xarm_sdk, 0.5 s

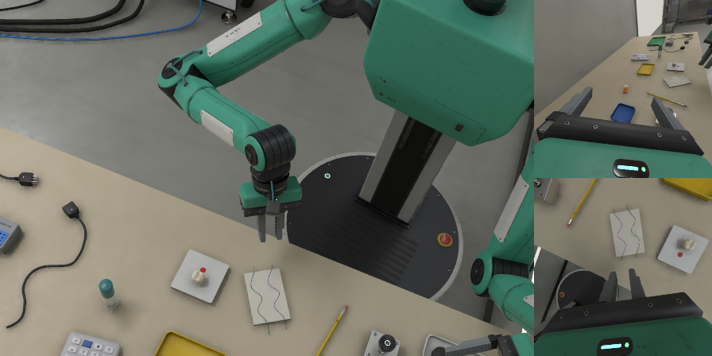R 494 -148 887, 25 25 -93, 68 -73 -1, 22. L 616 269 1017, 61 -74 -29, -79 -51 -35, 110. Camera 1053 58 2040, -49 -20 -85, -51 86 9
right.set_servo_cartesian([493.6, -147.8, 887.3, -179.2, -20.9, 42.9])
right.set_gripper_position(174)
left.set_servo_cartesian([615.6, 269.3, 1017.0, -130.1, -62.9, -103.8])
left.set_gripper_position(850)

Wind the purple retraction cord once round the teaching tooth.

right.set_servo_cartesian([499.2, -131.1, 857.5, -179.7, -18.8, 44.3])
left.set_servo_cartesian([615.1, 269.1, 1017.4, -129.8, -62.9, -104.0])
